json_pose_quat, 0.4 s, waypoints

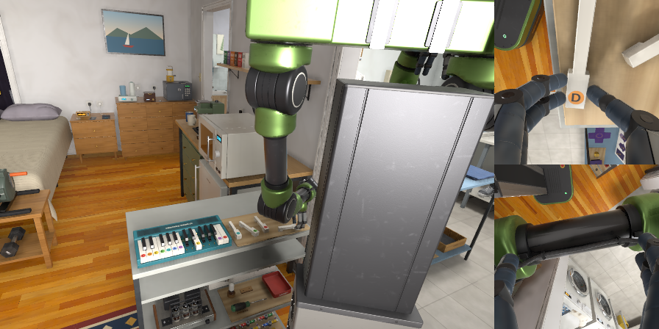R 274 -200 1611, 0 0 -100, 100 0 0, 126, tips 0 -75 146, 12 74 147, -12 74 147. L 532 81 885, -1 -1 -100, 90 44 -1, 21, tips 0 20 145, 12 -18 147, -12 -19 147. Base. Camera -619 191 1641, 92 12 -38, 15 -99 6
{"right": {"position": [0.274, -0.200, 1.611], "rotation": [0.001, -0.707, -0.707, 0.000], "gripper": 0.126, "thumb": [0.000, -0.075, 0.146], "index": [0.012, 0.074, 0.147], "middle": [-0.012, 0.074, 0.147]}, "left": {"position": [0.532, 0.081, 0.885], "rotation": [0.000, -0.528, -0.849, 0.004], "gripper": 0.021, "thumb": [0.000, 0.020, 0.145], "index": [0.012, -0.018, 0.147], "middle": [-0.012, -0.019, 0.147]}, "base": [0.000, 0.000, 0.000]}

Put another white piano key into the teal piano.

{"left": {"gripper": 0.003, "thumb": [0.000, 0.007, 0.140], "index": [0.012, -0.008, 0.143], "middle": [-0.012, -0.010, 0.143]}}
